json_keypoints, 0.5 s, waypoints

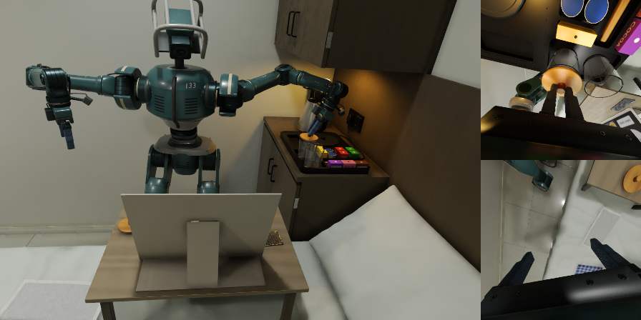R 361 -328 1057, 0 0 -100, 79 61 0, 110. L 84 579 1043, 3 -40 -91, 99 12 -2, 16. Base. Camera 1298 257 1494, -89 2 -45, -1 100 7
{"right": {"points": [361.2, -327.9, 1176.5, 309.7, -367.5, 1056.5, 412.7, -288.2, 1056.5]}, "left": {"points": [80.7, 627.1, 1152.6, 102.0, 580.8, 1042.5, 66.2, 576.5, 1043.2]}, "base": [0.0, 0.0, 0.000]}

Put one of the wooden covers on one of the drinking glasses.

{"right": {"points": [361.3, -328.1, 1176.6, 309.6, -367.5, 1056.5, 412.7, -288.3, 1056.6]}, "left": {"points": [80.8, 627.0, 1140.1, 100.4, 580.5, 1030.0, 68.0, 576.6, 1030.6]}}
